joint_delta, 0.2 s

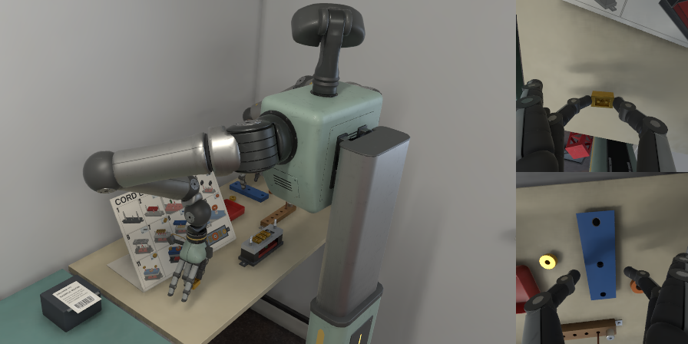R joints 84 31 -132 53 -50 18 -154, 624 -403 57, 1 -5 -100, 9 -99 5, 66, tips 0 -43 145, 23 101 131, 0 41 147, -23 102 130. L joints 73 43 -120 127 -64 -34 -86, 288 204 59, -1 3 -100, 26 -96 -3, 29, tips 0 25 145, 23 -89 140, 0 -22 146, -23 -87 141. Torso joints 864. Base. Camera -600 1012 1018, 58 -69 -44, -74 -67 8

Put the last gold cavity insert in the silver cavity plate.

R499500500499501500500501t500500500i500502498m500500500r500501499 L504401533496438528727485t500492498i500504502m500511497r500500500 B500500500
